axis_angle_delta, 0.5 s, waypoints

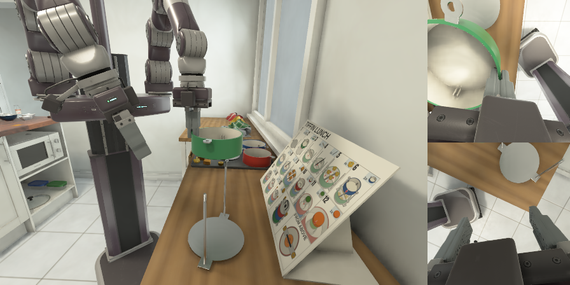R 527 -65 1119, 3 36 -93, 100 -9 0, 94. L 498 98 1114, 1 -1 -100, -77 -64 0, 4. Base. Camera 940 -174 1250, -75 59 -30, 61 79 1

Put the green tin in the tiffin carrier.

right position: -0.1 0.0 0.0
left position: 0.0 0.1 0.1; rotation: 0.18 -0.98 -0.01 0.2; gripper: 0.0
base: 4.6 -3.8 0.0
